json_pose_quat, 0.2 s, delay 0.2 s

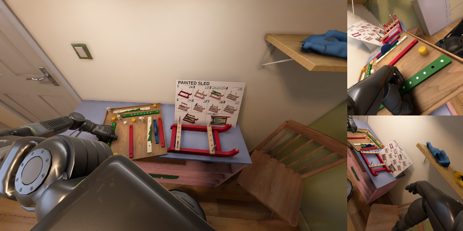R 470 -399 410, 0 0 -100, 57 82 0, 96, tips 15 -12 123, 21 106 124, 4 106 125, -13 107 122, -28 104 102. L 128 584 1, 0 0 -100, -65 76 0, 20, tips 17 -23 106, 17 -70 108, 6 -44 74, -10 -40 66, -22 -39 60. Base. Head 34 49. Camera 55 45 660, 54 37 -75, 57 -82 0
{"right": {"position": [0.470, -0.399, 0.410], "rotation": [0.001, 0.301, 0.954, 0.001], "gripper": 0.096, "thumb": [0.015, -0.012, 0.123], "index": [0.021, 0.106, 0.124], "middle": [0.004, 0.106, 0.125], "ring": [-0.013, 0.107, 0.122], "little": [-0.028, 0.104, 0.102]}, "left": {"position": [0.128, 0.584, 0.001], "rotation": [0.001, 0.344, -0.939, 0.002], "gripper": 0.020, "thumb": [0.017, -0.023, 0.106], "index": [0.017, -0.070, 0.108], "middle": [0.006, -0.044, 0.074], "ring": [-0.010, -0.040, 0.066], "little": [-0.022, -0.039, 0.060]}, "base": [0.000, 0.000, 0.000], "head": [0.601, 0.849]}

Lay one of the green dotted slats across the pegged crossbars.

{"right": {"position": [0.470, -0.399, 0.411]}, "left": {"gripper": 0.011, "thumb": [0.017, -0.027, 0.106], "index": [0.017, -0.062, 0.108], "ring": [-0.010, -0.040, 0.067], "little": [-0.021, -0.039, 0.060]}, "head": [0.599, 0.849]}
